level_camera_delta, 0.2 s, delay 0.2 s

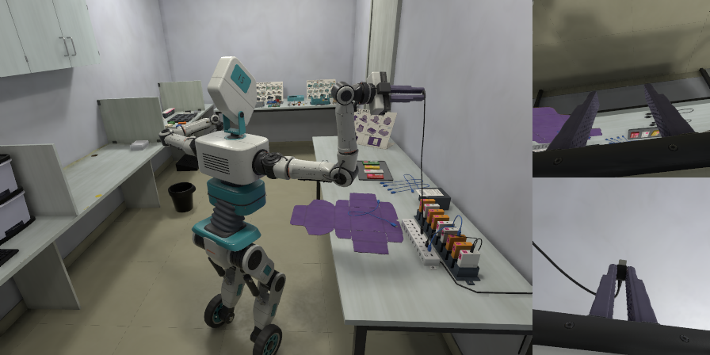R 488 192 1039, 99 9 10, 1 -82 58, 15. L -195 646 1890, 58 82 -4, 7 0 100, 70. Base. Camera 860, -2 40 91, 100 6 0

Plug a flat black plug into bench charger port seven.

R499499501500500500485 L500500501500500500500 B471503408
